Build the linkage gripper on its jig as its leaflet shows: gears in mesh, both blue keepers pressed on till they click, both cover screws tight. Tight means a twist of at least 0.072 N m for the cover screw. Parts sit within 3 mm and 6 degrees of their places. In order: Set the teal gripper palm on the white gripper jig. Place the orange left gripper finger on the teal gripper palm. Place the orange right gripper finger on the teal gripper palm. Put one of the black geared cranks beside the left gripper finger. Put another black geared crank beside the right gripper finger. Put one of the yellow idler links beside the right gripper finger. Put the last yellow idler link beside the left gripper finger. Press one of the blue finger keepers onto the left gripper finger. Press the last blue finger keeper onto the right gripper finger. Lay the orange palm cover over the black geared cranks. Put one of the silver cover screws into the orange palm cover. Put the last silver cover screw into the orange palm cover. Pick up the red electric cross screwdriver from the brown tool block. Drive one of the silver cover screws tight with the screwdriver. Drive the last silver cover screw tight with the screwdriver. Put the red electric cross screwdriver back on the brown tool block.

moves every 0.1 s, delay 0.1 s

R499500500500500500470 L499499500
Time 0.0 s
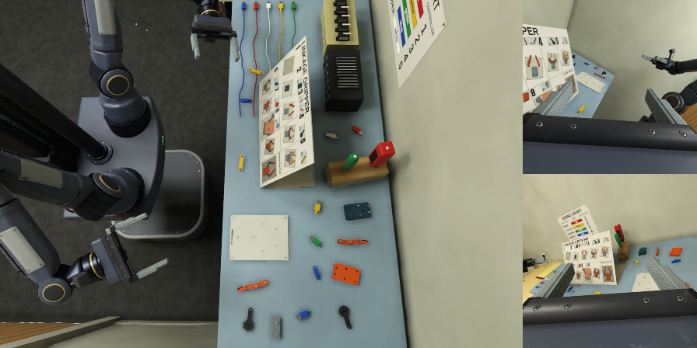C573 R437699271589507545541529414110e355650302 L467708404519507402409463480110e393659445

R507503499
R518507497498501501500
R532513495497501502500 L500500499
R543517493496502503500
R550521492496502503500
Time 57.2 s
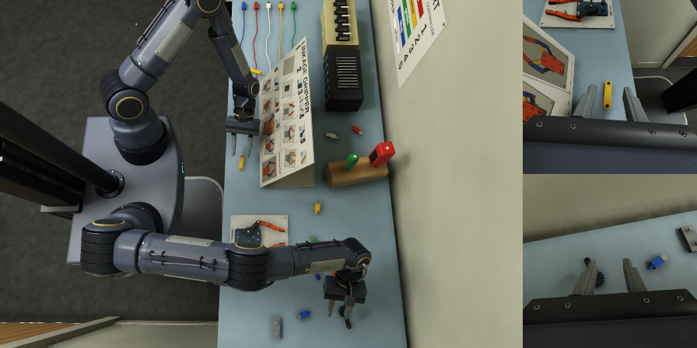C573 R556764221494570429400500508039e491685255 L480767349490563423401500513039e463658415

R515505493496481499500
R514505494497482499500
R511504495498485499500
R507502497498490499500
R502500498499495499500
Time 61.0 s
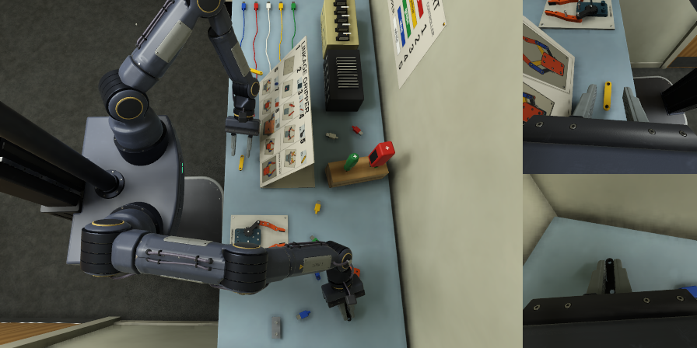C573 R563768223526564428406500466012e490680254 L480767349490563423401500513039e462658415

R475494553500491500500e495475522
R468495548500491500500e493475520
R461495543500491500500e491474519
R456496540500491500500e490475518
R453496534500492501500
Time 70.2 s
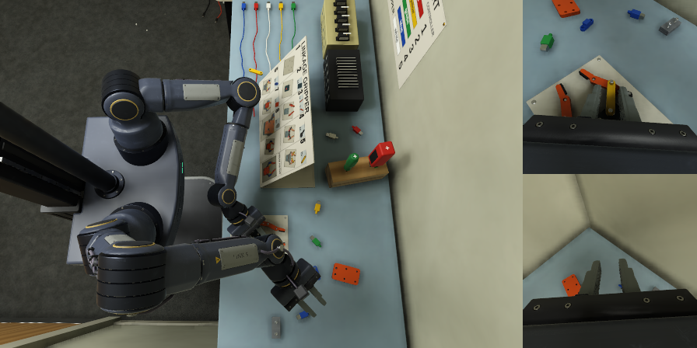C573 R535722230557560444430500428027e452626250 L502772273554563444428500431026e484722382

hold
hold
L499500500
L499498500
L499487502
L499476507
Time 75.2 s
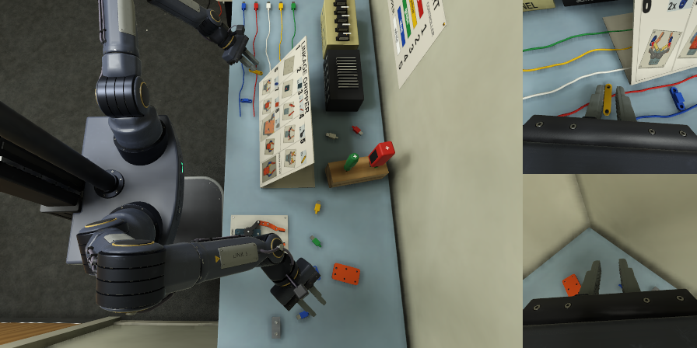C573 R535722230557560444430500429027e452626250 L494770440568569474465500406017e402671447

L504514498
L501510498
L499505499
hold
hold
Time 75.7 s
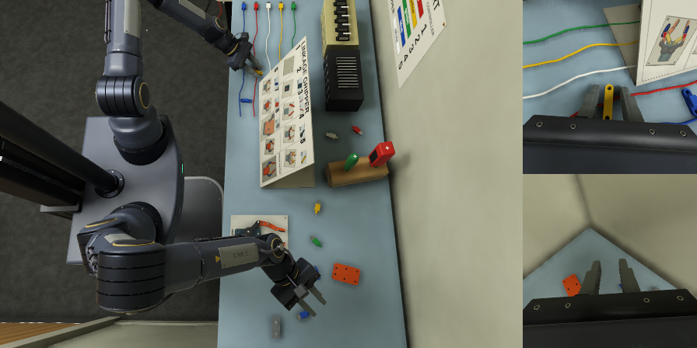C573 R535722230557560444430500428027e452626250 L496777439568569474465500406031e405678449

hold
L499499499500499500469
hold
hold
hold
hold
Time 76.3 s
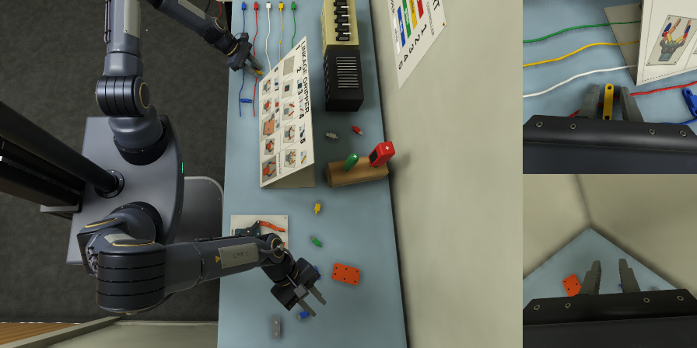C573 R535722230557560444430500428027e452626250 L496777439568569475466500406023e405678449

hold
hold
hold
L500492499
L500480498
L500468491500499499500
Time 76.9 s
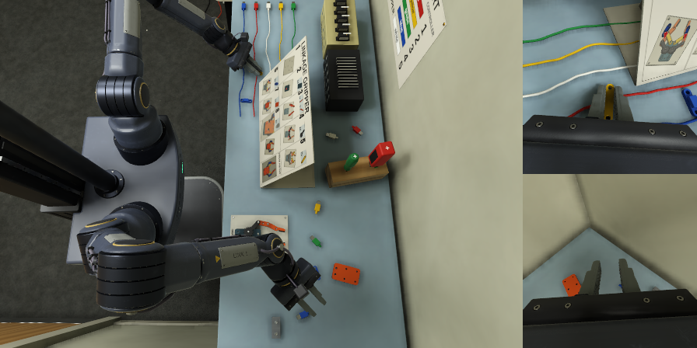C573 R535722231557560444430500428027e452626250 L497775439568569475466500406012e405674448

L500461479500496499500
L500459468500493500500
L500459461500492500500
L501461458500492500500
L501461457500491500500
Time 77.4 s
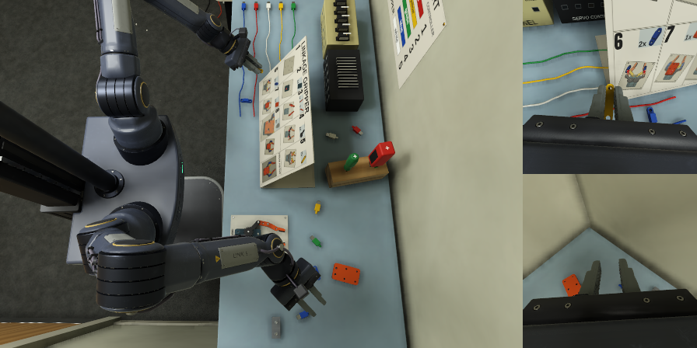C573 R535722230557560444430500429027e452626250 L497757428570568481474500404012e401661443

L502464457500491500500
L502467456500491500500e504483491
L502470452500490500500e512487493
L502475450500489500500e521493496
L502481448500489499500e534500499
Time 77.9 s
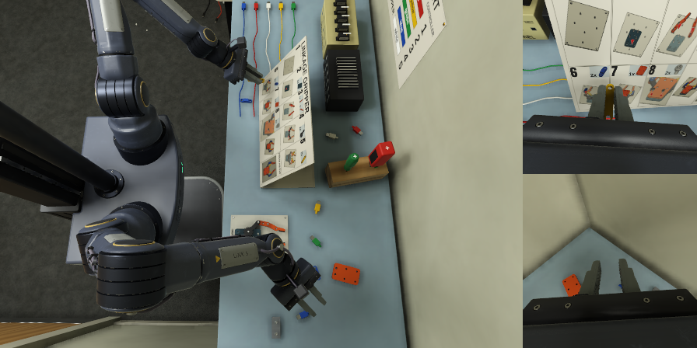C573 R535722230557560444430500429027e452626250 L498740405572569493490500400012e401651437

L502486447500489499500e550506500
L502490446500488500500e567512498
L501495447500488501500e580518490
L501498448500488500500e588520478
L501499447501489500500e590520463
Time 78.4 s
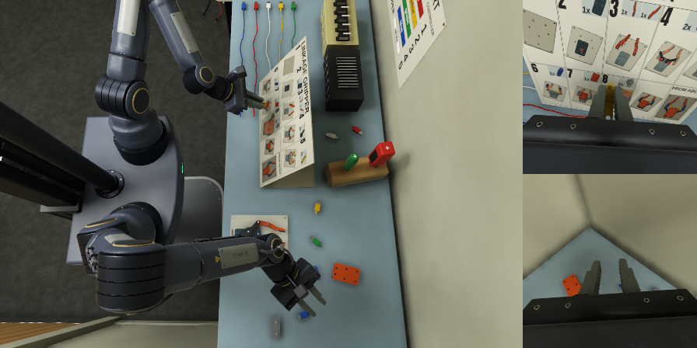C573 R535722230557560444430500428027e452626250 L500733378572569508511499401012e429655435

L502499446501489500500e586518448
L502499444501488500500e579517436
L502499445500488500500e565517429
L501501444500488500500e551510424
L501505445501488500500e536496418
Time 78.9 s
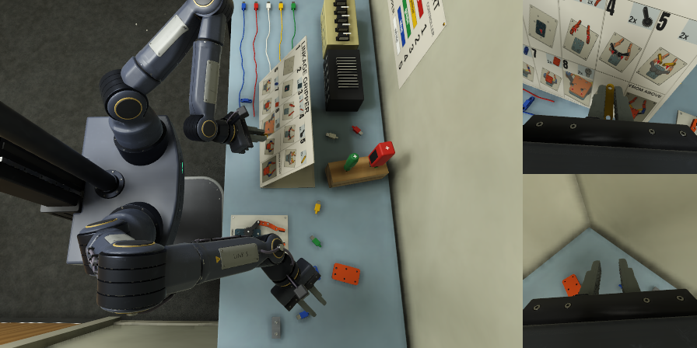C573 R535722230557560444430500428027e452626250 L501733350569569523532500405012e470664409

L501510446501489500500e523493419
L501514446500489500500e514495421
L501519449499489500500e510506430
L501523451499490500500e504509433
L501528453499491500500e502518438
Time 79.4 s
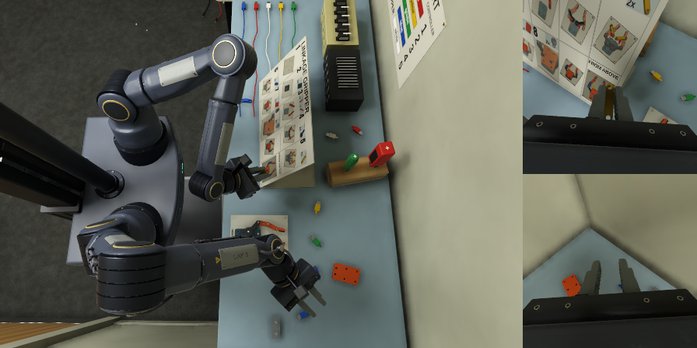C573 R535722230557560444430500429027e452626250 L502739322562568538551501414012e483664368

L501530454499491500500
L501532456499491500500
L501534458500491500500
L501535461499492500500
L500533469499494500500
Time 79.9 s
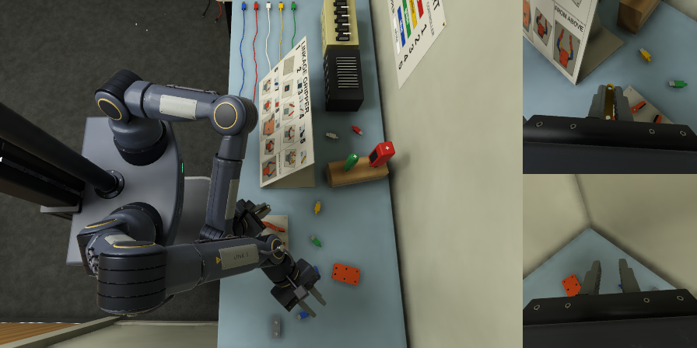C573 R535722230557560444430500428027e452626250 L503756299555569548566501424012e482678338

L500528482499497500500
L500520493
L500509500
hold
hold
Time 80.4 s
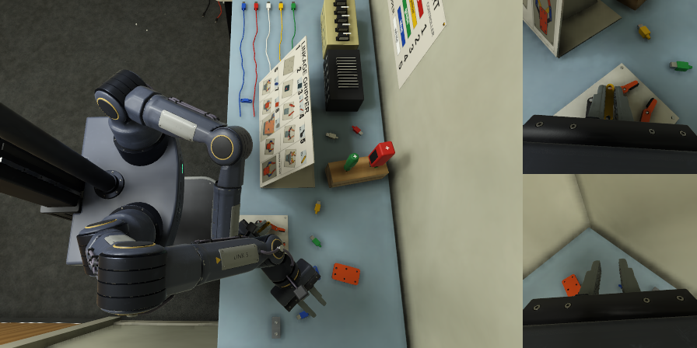C573 R535722230557560444430500428027e452626250 L503768290552569551570500428012e479689327

hold
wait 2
L499500502
L499500503
hold
hold
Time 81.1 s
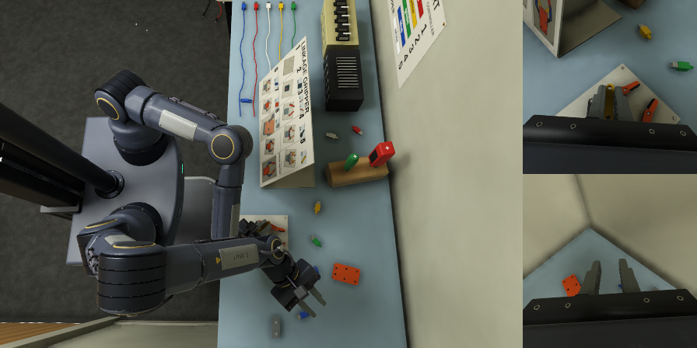C573 R535722230557560444430500428027e452626250 L503768290552569551570500428012e480689328

hold
L499501501500499499500
L499503501
L499503501500499500500
L499503500
L499503500
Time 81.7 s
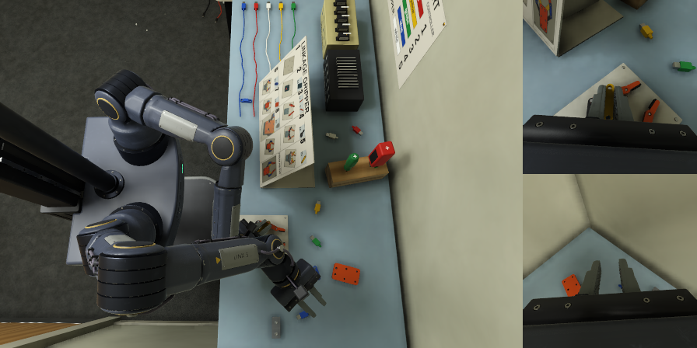C573 R535722230557560444430500428027e452626250 L503770290551569552571500429012e479689327

L499504501
L499507501
L499510501
L499512501
L499515501
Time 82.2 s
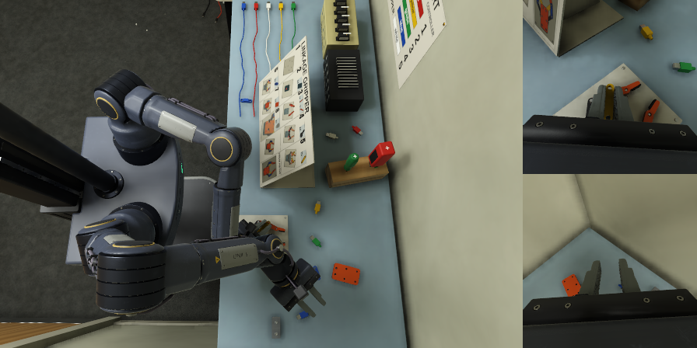C573 R534722230557560444430500428027e452626250 L503770290552567552571500430012e479690327

hold
L499510502
hold
hold
R499499501500500500512 L499501501499500500514
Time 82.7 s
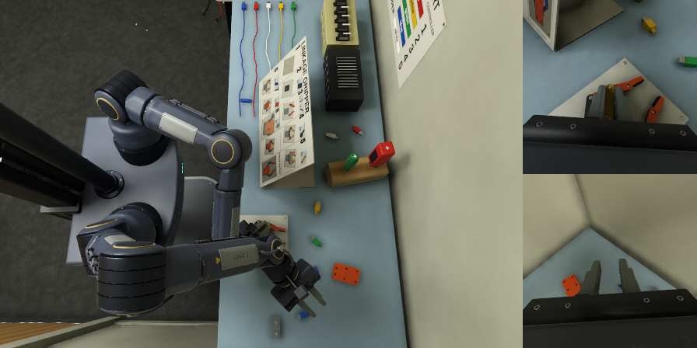C573 R535722230557560444430500429027e452626250 L503773290551569552571500429012e479692326

R499499501 L499501501500500500505
hold
hold
hold
hold
L499498502499500500500
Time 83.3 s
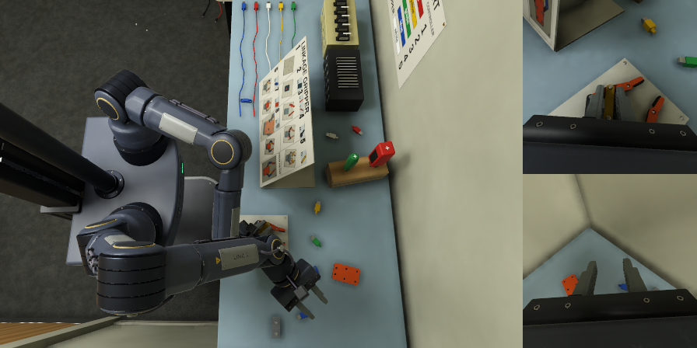C573 R535722230557560444430500429039e452626250 L503773290551568552571501429017e479692326

R499499501 L500487503
L501474506499501500500
L503466519499504500500e510475527
L506462534500507500500
L508463544500508500500
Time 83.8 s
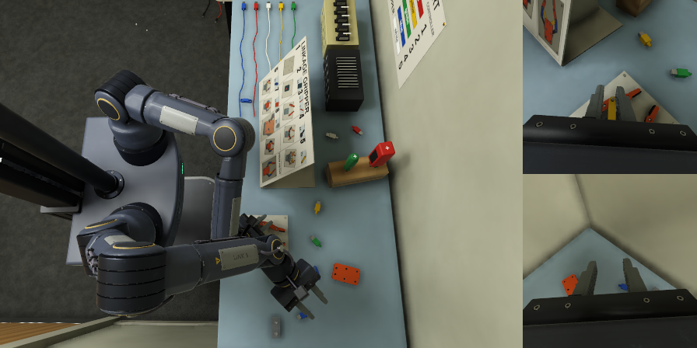C573 R535722230557560444430500429039e452626250 L504763295553569549568500427017e481685332

L508465545500508500500
L508465546500508500500
L508466547500509500500
L507468548500509500500
L506470550501509500500e486470561
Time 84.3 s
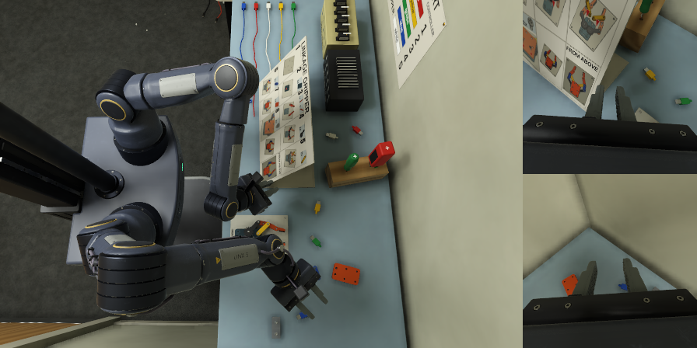C573 R535722230557560444430500429039e452626250 L509745319560569539555499417017e483666359

L503474552501510501500
L500479553500510501500
L498483554500511500500
L496487555500511500500
L493492556500511500500e452478558
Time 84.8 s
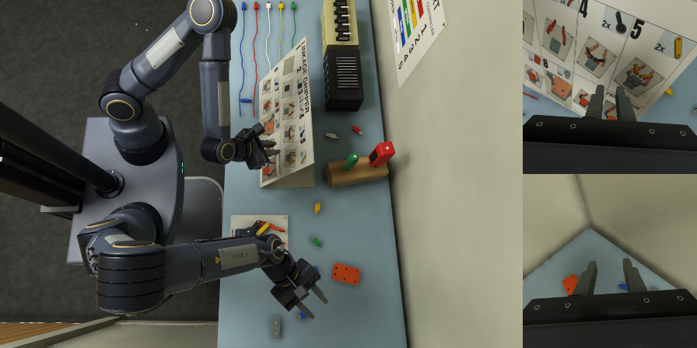C573 R535722230557560444430500429039e452626250 L510734346566570528538500408017e471650391

L491496556500511500500e446480553
L489499556500512500500e438479545
L489499555500512500500e433478533
L489499554499511500500e432478522
L488500556500511500500e435480513
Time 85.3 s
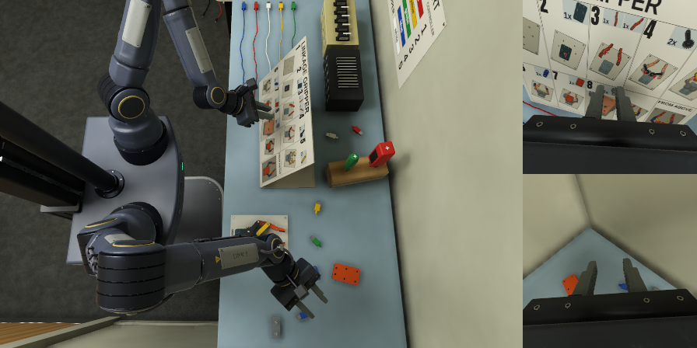C573 R535722230557560444430500429039e452626250 L506732374570570513519500402017e441639416

L485505555500512501500e443488510
L483512551500511501500e454500514
L479522546500510501500e462516526
L475532539500509500500e467531536
L472540531500507500500e470544542
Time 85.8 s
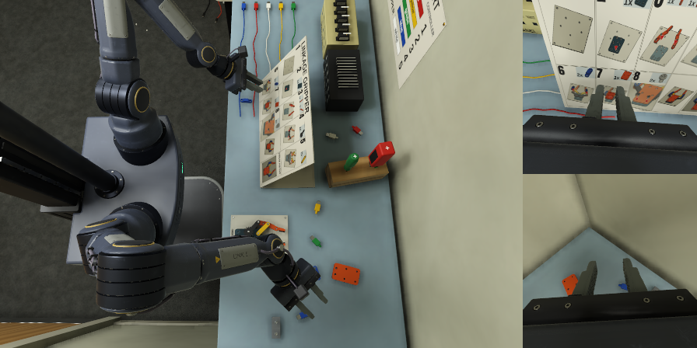C573 R535722230557560444430500429039e452626250 L497739400570571499499500400017e414636424

R499501501 L472545520500505500500e474551540
R500509505499503500500 L472548512500503500500e477555536
R502520510499507500500 L474545506500502500500e480552527
R505532517500510499500 L479538503e483544519
R506540521500512499500 L486526501500501500500e488530511
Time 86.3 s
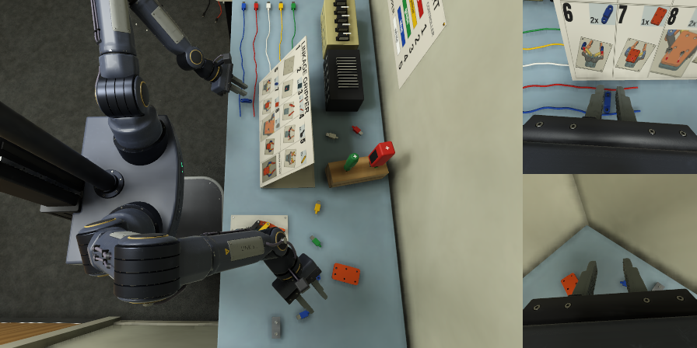C573 R535727233553560440426500433039e457629253 L483762409570571494491500400017e400661443

R507544523499514499500 L492513500
R507544523499515500500
R506544523499514500500
R506545523499514499500 L499499499
R506544523499514499500
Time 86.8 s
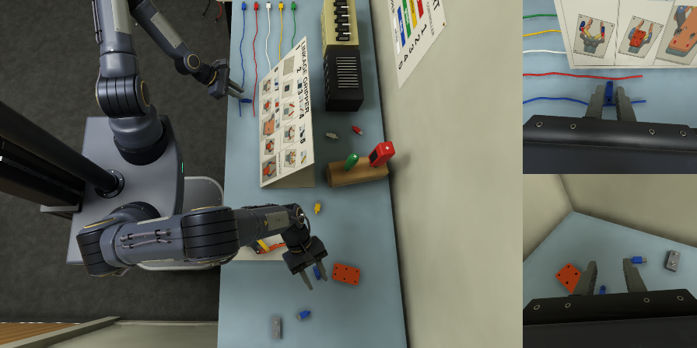C573 R539750246537558428411499454039e477648267 L481767409570571493491500400017e396669446

R506540521500513500500
R504532516500510500500
R503522510500506499500
R501511505500503499500
hold
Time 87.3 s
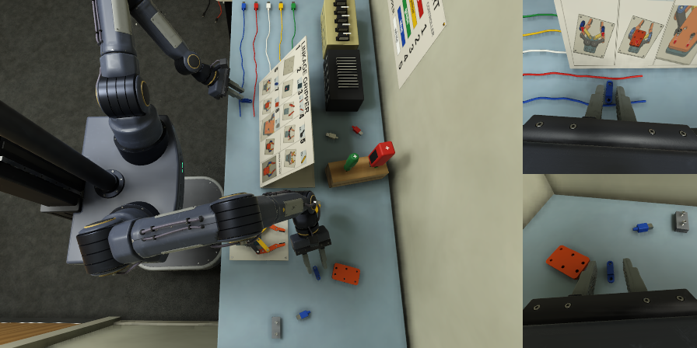C573 R542767255524557421404500471039e487670279 L481768409570571493491500400017e396669446

hold
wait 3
R500499497 L499499498
hold
hold
hold
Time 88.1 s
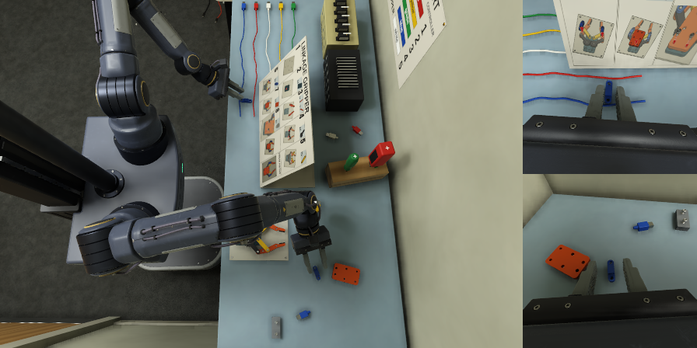C573 R542767254524557422404500471039e487670278 L481767409570571493491500400017e396669446

R501505494500500500492
R502512490
R503518488e506516493
R503518491
R501515494
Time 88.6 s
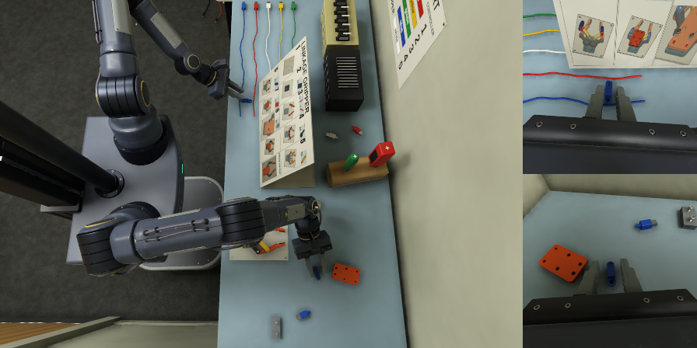C573 R544773251524557421404500471031e488674277 L481767409570571493491500400017e396669446

R500511498
R499506499
hold
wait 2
R499499499500499500469
hold
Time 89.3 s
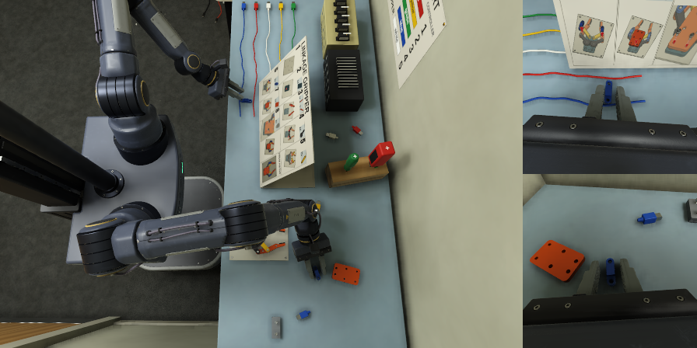C573 R544777250524557422404500471031e490678277 L481767409570571493491500400017e396670446

hold
hold
hold
hold
hold
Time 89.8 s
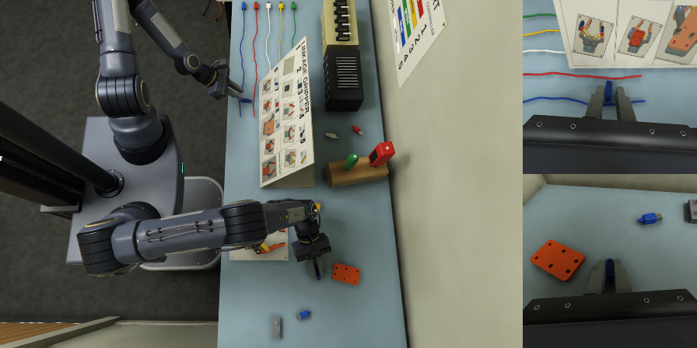C573 R544777250525557422405500470012e490678277 L481767409570571493491500400017e396670446

hold
R499494499
R499482500
R494476505500496500500
R485477513500490500500
R478485520500485500500
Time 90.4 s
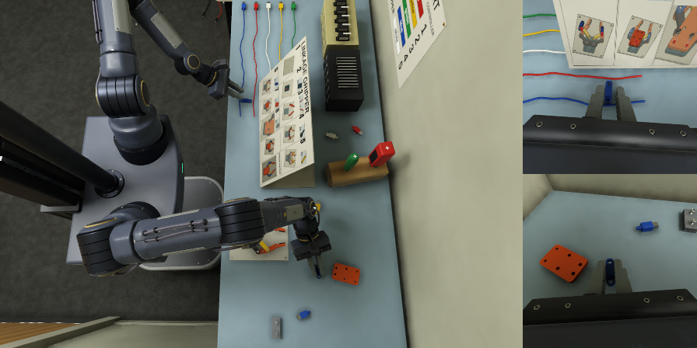C573 R542770252528557423406500466012e488672277 L481767409570571493491500400017e396670446

R475491523500483500500
R474495524500482500500
R474496523500482500500e489483511
R474496524500482500500
R474496525500481500500
